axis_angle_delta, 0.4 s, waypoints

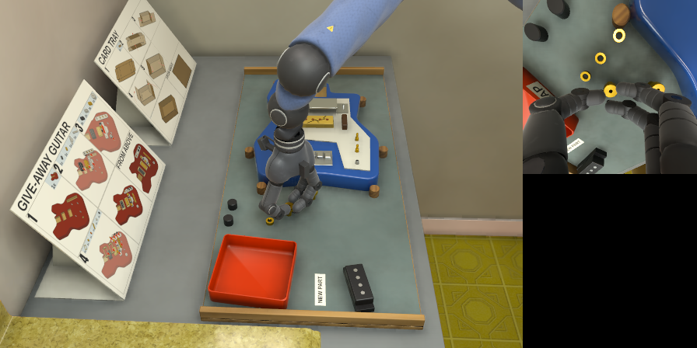R 767 -44 41, -1 0 -100, -48 -88 0, 6, tips 0 -18 159, 15 18 161, -15 3 158. Base. Camera 490 762 911, 29 -68 -67, -93 -35 -5

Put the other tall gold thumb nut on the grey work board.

position: 0.0 0.0 -0.7; gripper: 0.0; thumb: 0.0 0.4 -0.2; index: 0.0 -0.8 -0.4; middle: 0.0 0.1 0.1
base: 0.0 0.0 0.0
